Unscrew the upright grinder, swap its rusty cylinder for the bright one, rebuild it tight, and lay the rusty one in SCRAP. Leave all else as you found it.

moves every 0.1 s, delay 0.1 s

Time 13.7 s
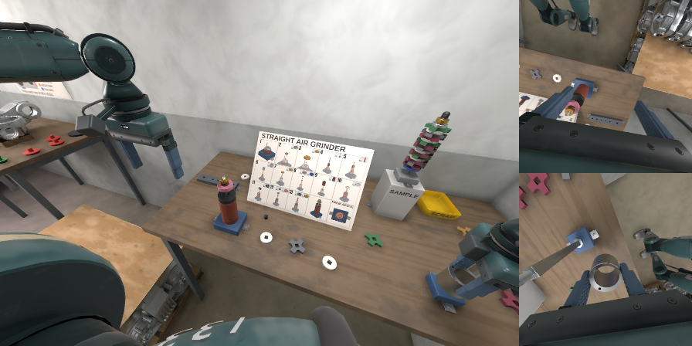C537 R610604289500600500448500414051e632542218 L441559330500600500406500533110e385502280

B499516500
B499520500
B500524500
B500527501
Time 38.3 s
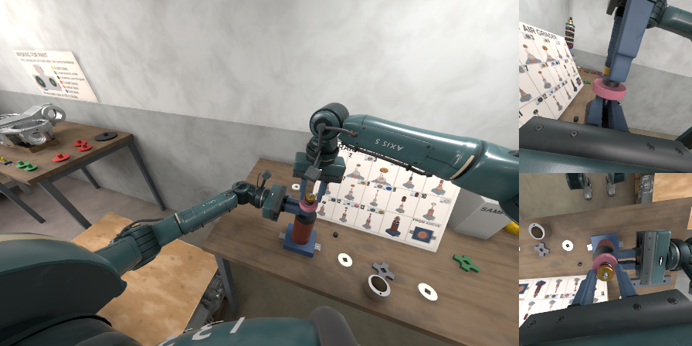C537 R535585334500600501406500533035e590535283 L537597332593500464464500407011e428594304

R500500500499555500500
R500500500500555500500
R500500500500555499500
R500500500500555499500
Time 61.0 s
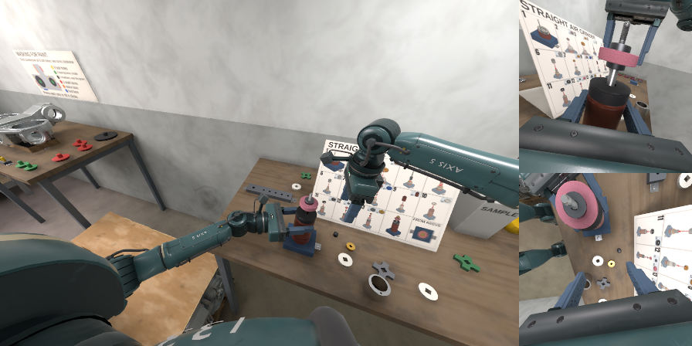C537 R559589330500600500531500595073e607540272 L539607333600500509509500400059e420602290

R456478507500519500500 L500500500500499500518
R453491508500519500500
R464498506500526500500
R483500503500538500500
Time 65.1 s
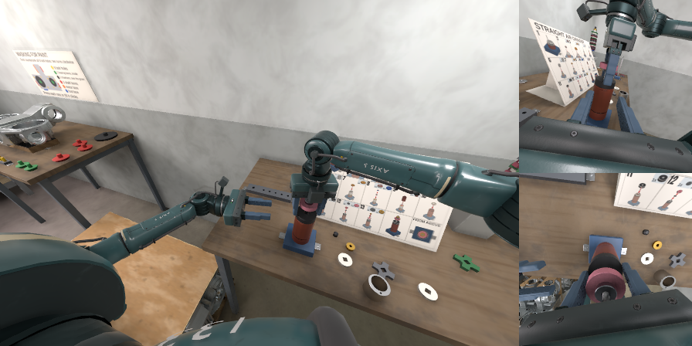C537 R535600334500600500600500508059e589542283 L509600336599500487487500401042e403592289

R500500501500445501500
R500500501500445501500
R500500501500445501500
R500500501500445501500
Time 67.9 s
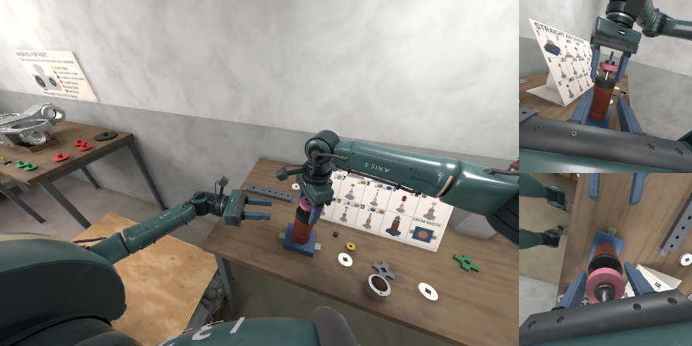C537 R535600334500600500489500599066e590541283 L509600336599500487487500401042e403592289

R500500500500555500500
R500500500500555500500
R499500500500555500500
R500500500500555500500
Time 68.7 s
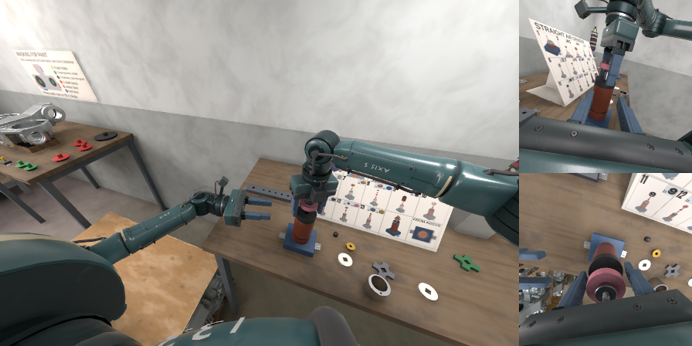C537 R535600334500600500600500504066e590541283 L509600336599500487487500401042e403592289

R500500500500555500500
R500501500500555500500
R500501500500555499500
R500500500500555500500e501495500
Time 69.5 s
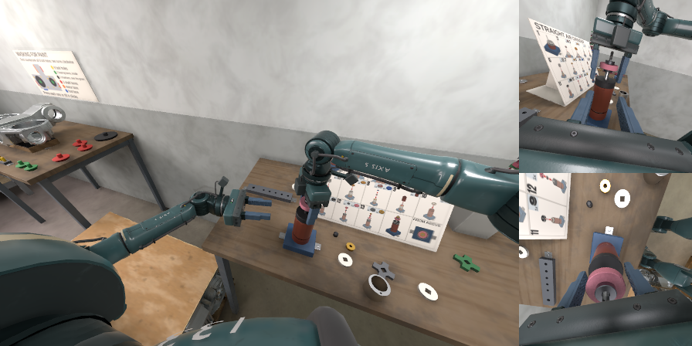C537 R535600334500600500496500400066e590540283 L509600336599500487487500401042e403592289

R500500500500532500500
hold
hold
R500500500500500500500
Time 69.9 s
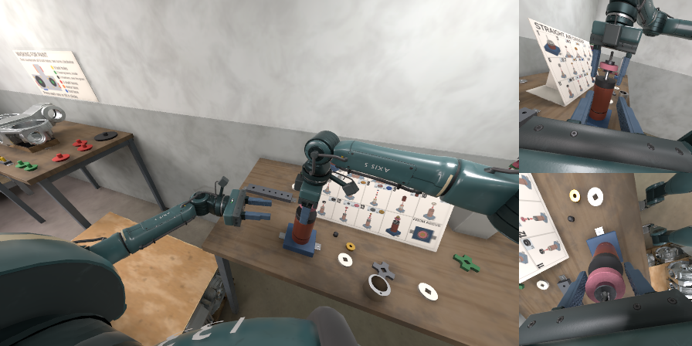C537 R535600334500600500458500409066e589540283 L509600336599500487487500401042e403592289

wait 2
R500500500500477500460
R500500500500454500460
R500500500500446500460
R501500500500445500490
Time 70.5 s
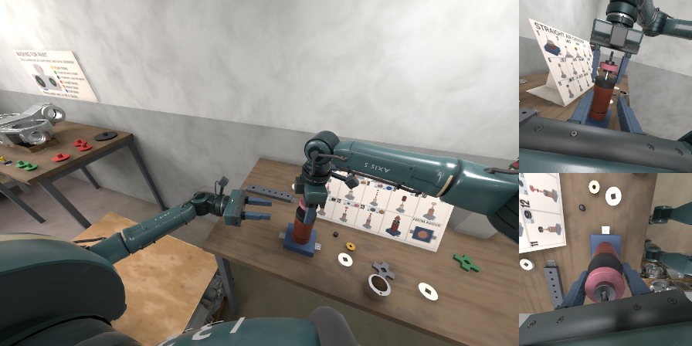C537 R535600334500600500501500400059e590540283 L509600336599500487487500401042e403592289

R501500501500445500490
R501500501500445500490
R501500501500445500500
R501500501500445500500
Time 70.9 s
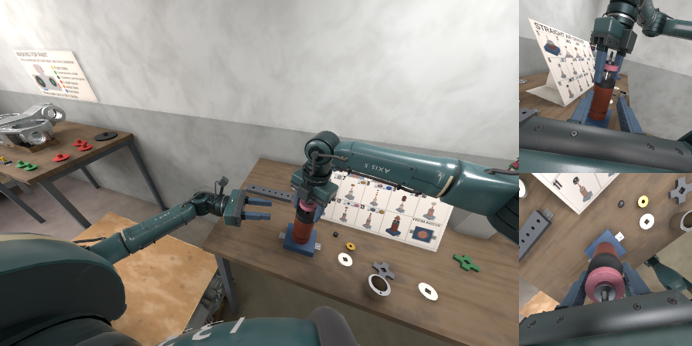C537 R535600334500600500574500433059e590541283 L509600336599500487487500401042e403592289

R500500501500446500500
R500500502500445500500
R500500502500444500500
R500500502500444500500
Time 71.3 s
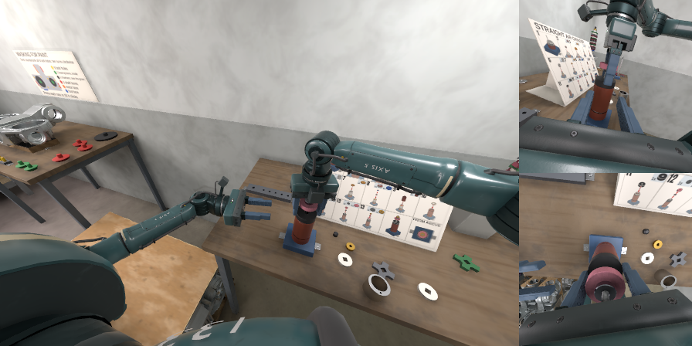C537 R535600334500600500600500508059e590541283 L509600336599500487487500401042e403592289

R499500502500445501500
R499500502500445501500
R499500501500445501500
R499500501500445501500
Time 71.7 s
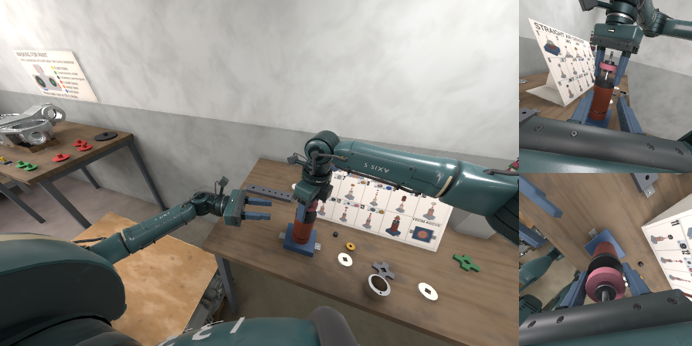C537 R535600334501600500562500579059e589541283 L509600336599500487487500401042e403592289

R499500501500445501500
R498500501500445501500
R498500501500445501500
R498500500499445501500
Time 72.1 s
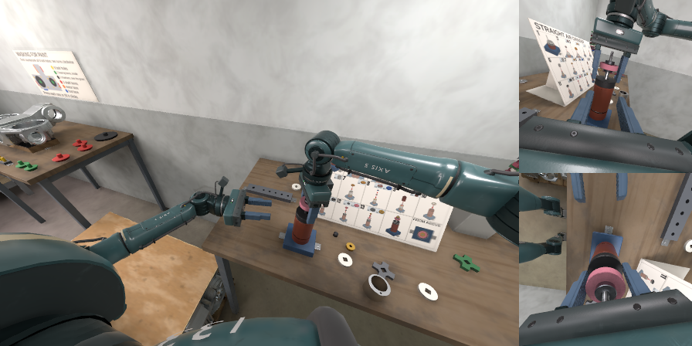C537 R536600334501600500484500599059e590541283 L509600336599500487487500401042e403592289

R498500500499445501500
R499500500499445501500
R499500500499445500500
R499500500500444500500
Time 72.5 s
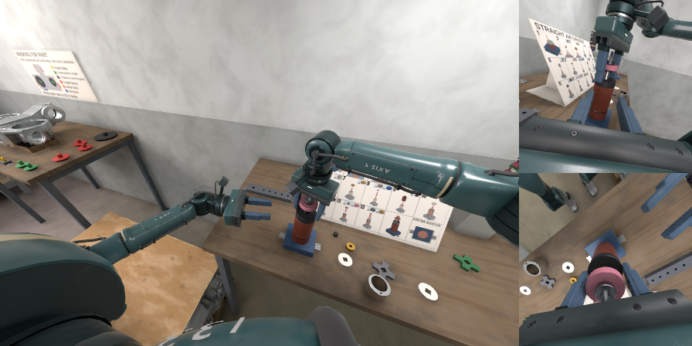C537 R535600334500600500417500556059e590541283 L509600336599500487487500401042e403592289

R499500499500444500500
R499500499500444500500
R500500499500445500500
R500500499500453500510
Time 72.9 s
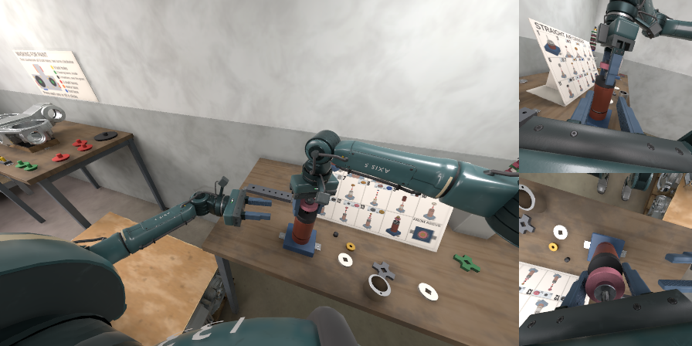C537 R535600334500600500403500477059e590541283 L509600336599500487487500401042e403592289

R500500499500490500507
R500500500500531500500
R500500501500551500500
R500500500500556500500
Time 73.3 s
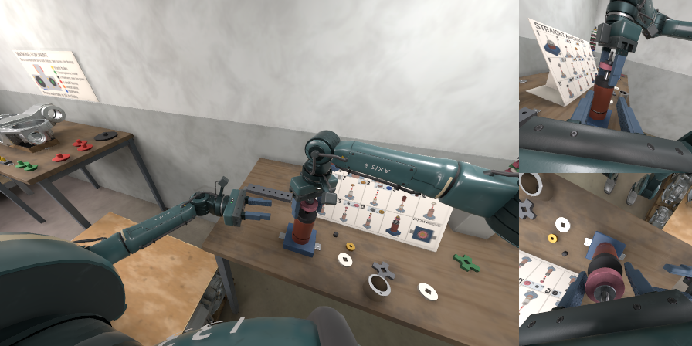C537 R535600334500600500402500480066e590542283 L509600336599500487487500401042e403592289

R500500500500556500500
R501500500500555500500e501495500
R500500500500554500500
R500500500500555500500
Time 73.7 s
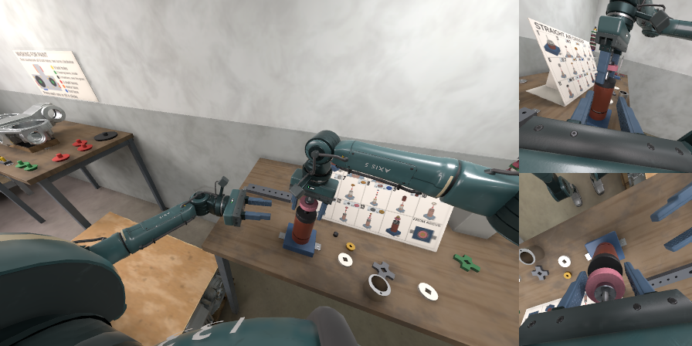C537 R535600334500600500419500559066e590541283 L509600336599500487487500401042e403592289

R500500500500556500500
R500500500500555500500
R500500500500555500500
R500500500500555500500
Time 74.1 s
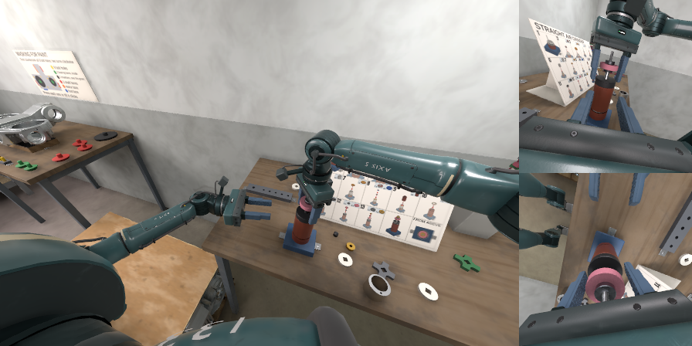C537 R535600334500600500488500599066e590540283 L509600336599500487487500401042e403592289

R500500500500555500500
R500500500500555500500
R500500500500555500500
R500500500500555500500
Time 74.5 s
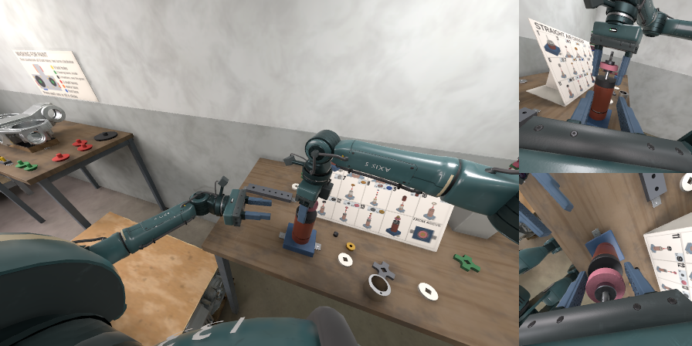C537 R535600334500600500565500576066e590540283 L509600336599500487487500401042e403592289

R500501500500555500500
R500501500500554500500
R500500500500555500500
R500500500500555500500
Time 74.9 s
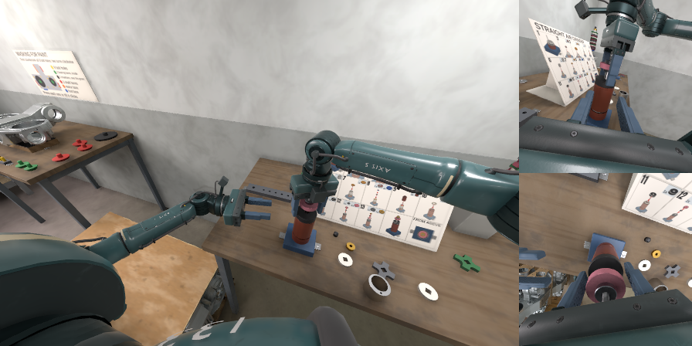C537 R535600334500600500600500505066e590541283 L509600336599500487487500401042e403592289

R500500500500555500500
R500500500500555500500
R500500500499556500500
R500500500499555500500
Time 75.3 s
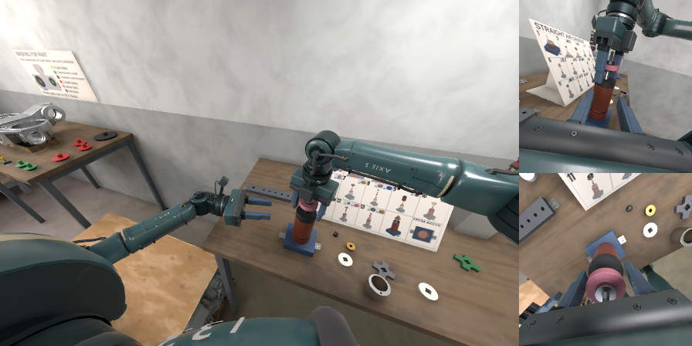C537 R535600334500600500571501430066e590541283 L509600336599500487487500401042e403592289

R500500500500554499500
R500500500500555499500
R500500500500556500500
R499500500500551500500
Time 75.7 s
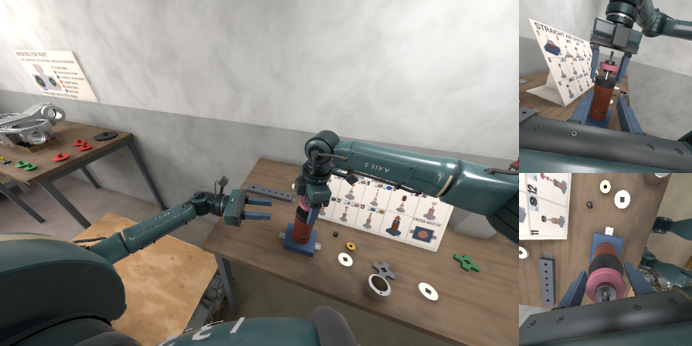C537 R535600334500600500497500400066e590541283 L509600336599500487487500401042e403592289

R500500500500532500500
R500500500
hold
hold
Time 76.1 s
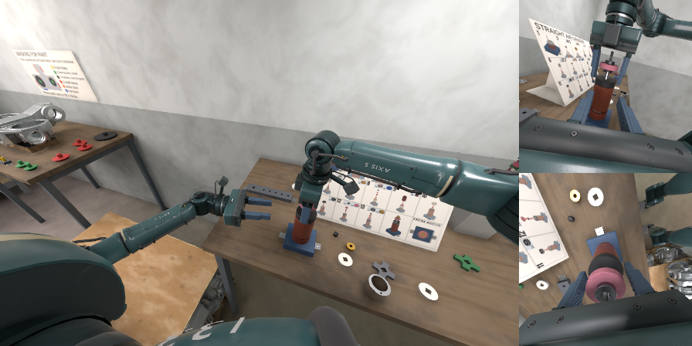C537 R535600334500600500459500409066e590541283 L509600336599500487487500401042e403592289

R500500500500477500460
R500500500500454500460
R500500500500446500460
R500500500500445500490
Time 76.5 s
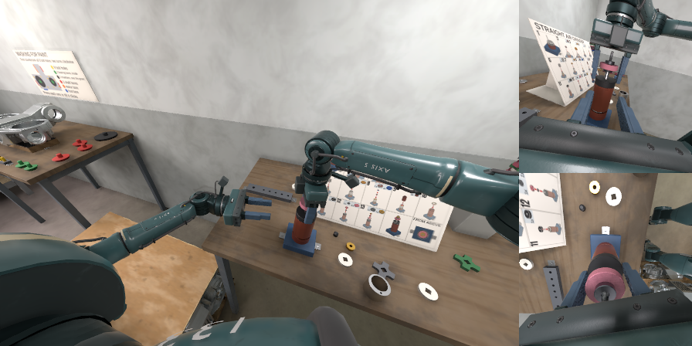C537 R535600334500600500501500400059e590541283 L509600336599500487487500401042e403592289

R500500501500445500490
R500500501500445500490
R500500501500445500500
R500500501500446501500
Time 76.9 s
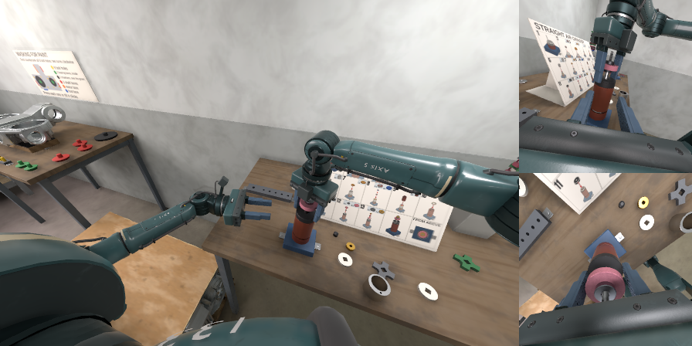C537 R535600334500600500574500433059e589541283 L509600336599500487487500401042e403592289

R500500501500444501500
R500500501500444500500
R500500501500444501500
R500500501500446501500
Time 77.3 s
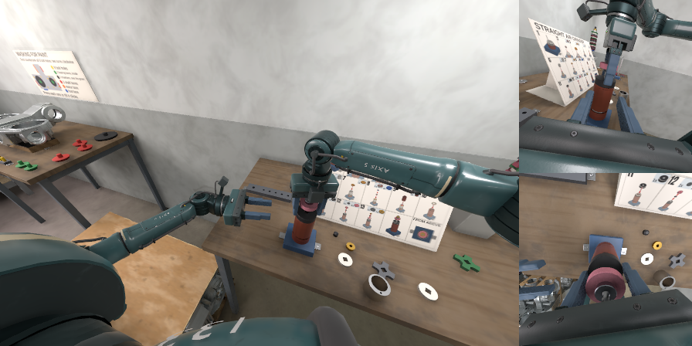C537 R535600334500600500600500509059e589541283 L509600336599500487487500401042e403592289

R499500501500446501500
R499500501500445501500
R499500501500444501500
R499500501500445501500
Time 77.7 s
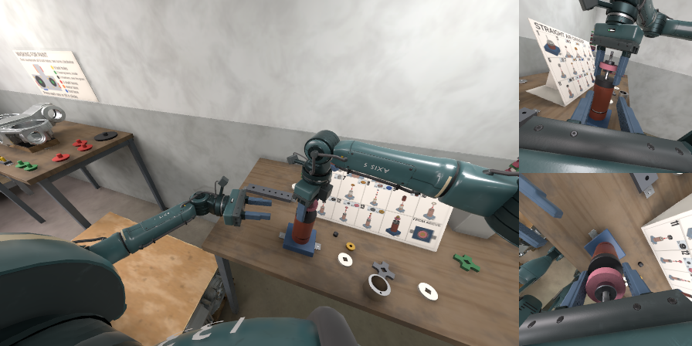C537 R535600334501600500562499579059e589541283 L509600336599500487487500401042e403592289

R499500501500445501500
R499500501499445501500
R499500501499445501500
R499500500499445501500
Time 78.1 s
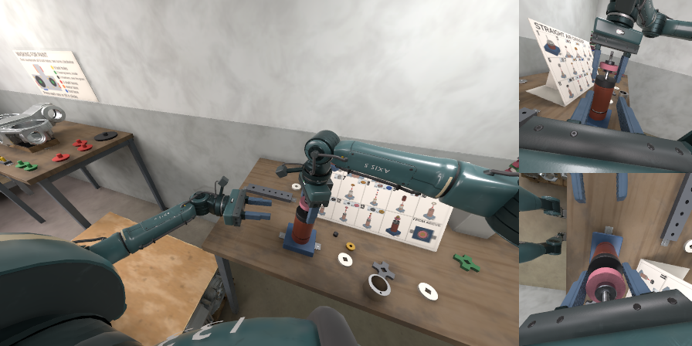C537 R535600334501600501484499599059e590541283 L509600336599500487487500401042e403592289

R499500500499445501500
R499500500499445500500
R499500500499445500500
R499500500499445500500
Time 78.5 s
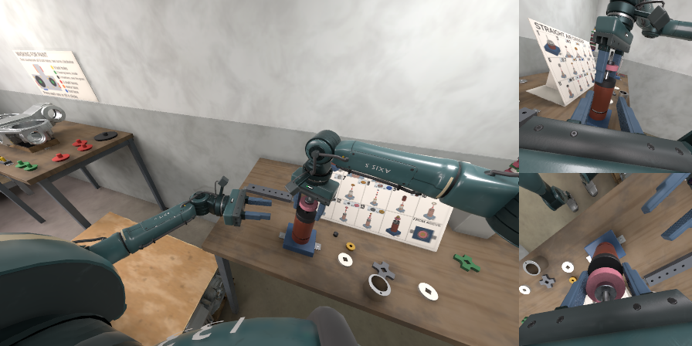C537 R535600334500600501417500556059e590542283 L509600336599500487487500401042e403592289

R499500500500445500500
R500500500500445500500
R500500500500446500500
R500500500500452500510
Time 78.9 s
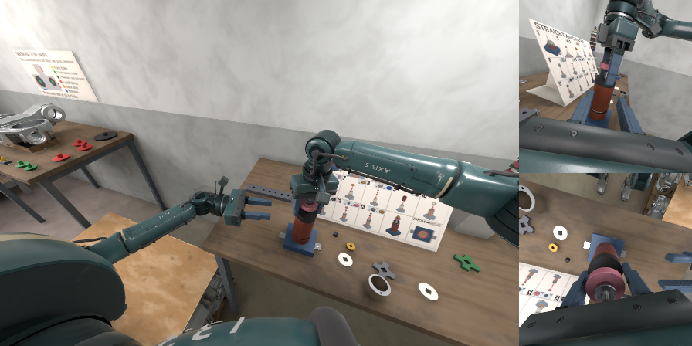C537 R535600334500600500403500477059e590542283 L509600336599500487487500401042e403592289

R500500500500490500507
R500500500500532500500e499497501
R500500500500551499500
R500500500500555499500
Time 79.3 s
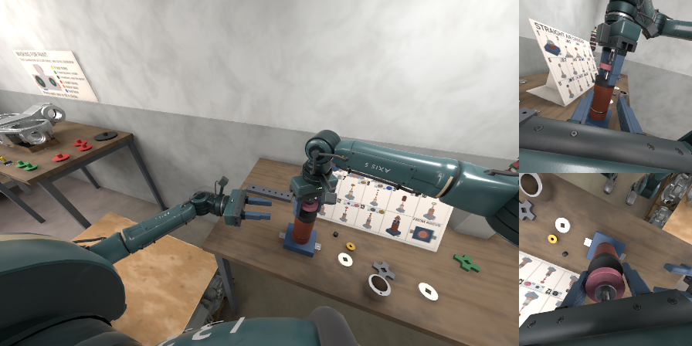C537 R535600334500600500402500481059e590541283 L509600336599500487487500401042e403592289

R500500500500556500500
R500500500500555500500
R500500500500555500500
R500500500500555499500
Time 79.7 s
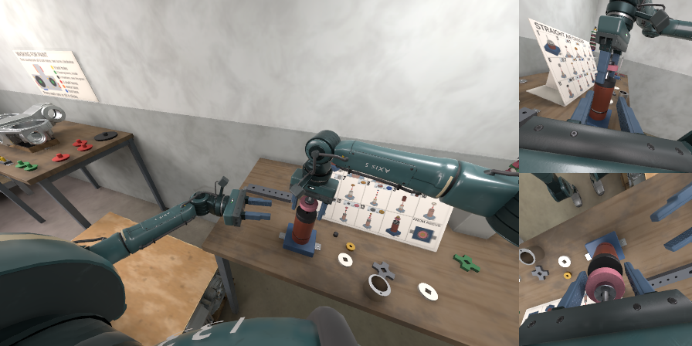C537 R535600334500600500420500559066e590541283 L509600336599500487487500401042e403592289

R500500500500554499500
R500500500500555500500
R500500500500555500500
R500500500500555500500
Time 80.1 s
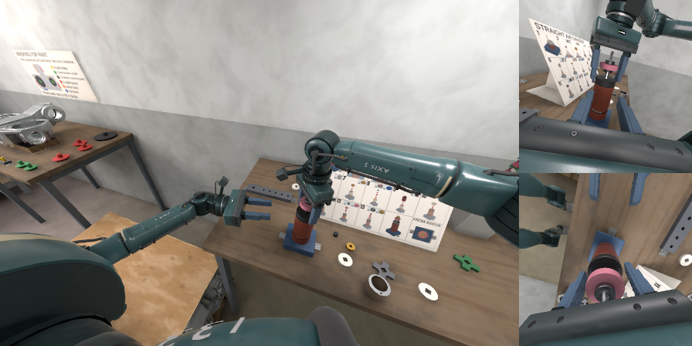C537 R535600334500600500488500599066e590541283 L509600336599500487487500401042e403592289

R500500500500556500500
R500500500500555500500
R500500500500554500500e499497501
R500501500500554499500
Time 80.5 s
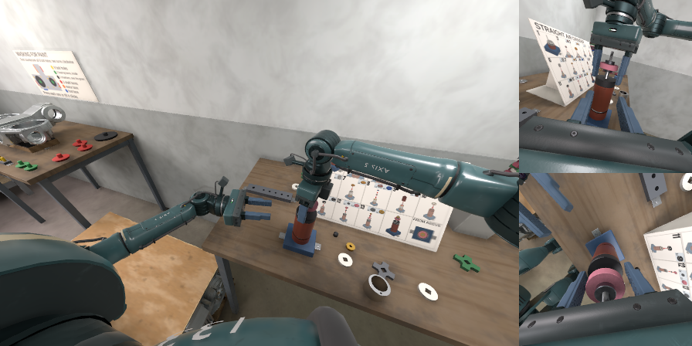C537 R535600334500600500565500576066e590542283 L509600336599500487487500401042e403592289

R500500500500555499500
R500500500500556500500
R500500500500555500500
R500500500500555500500
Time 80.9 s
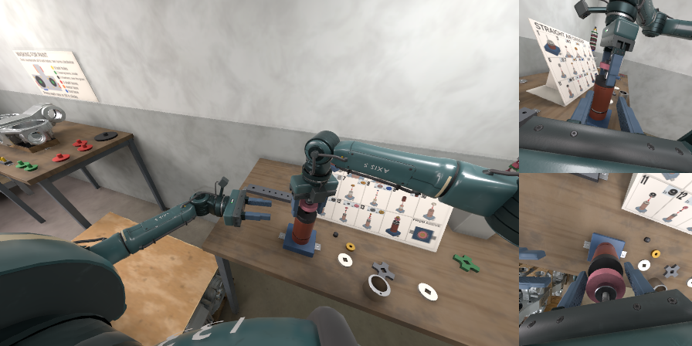C537 R535600334500600500600500504066e590541283 L509600336599500487487500401042e403592289

R499500500500555500500
R500500500500556500500
R500500500500555499500
R500500500500555499500
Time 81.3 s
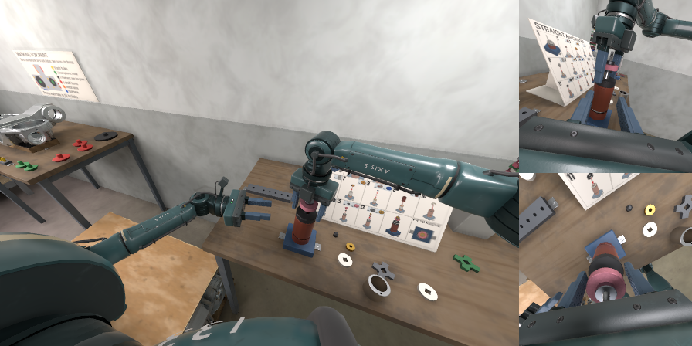C537 R535600334500600500571500430066e590542283 L509600336599500487487500401042e403592289

R500500500500555500500
R500500500500555500500
R500500500500555500500
R500501500500552500500e500496501
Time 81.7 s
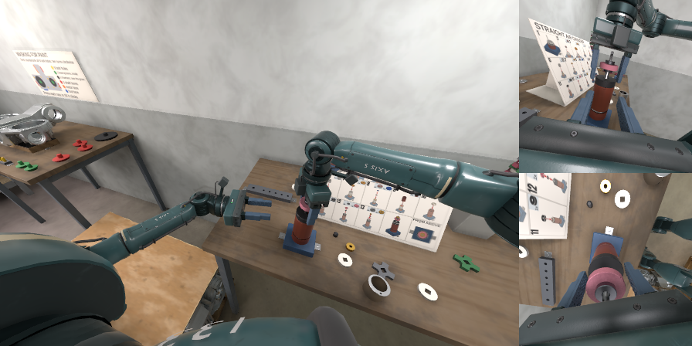C537 R535600334500600500496500400066e590542283 L509600336599500487487500401042e403592289

R500501500500532500500
R500499500500511500500
hold
hold
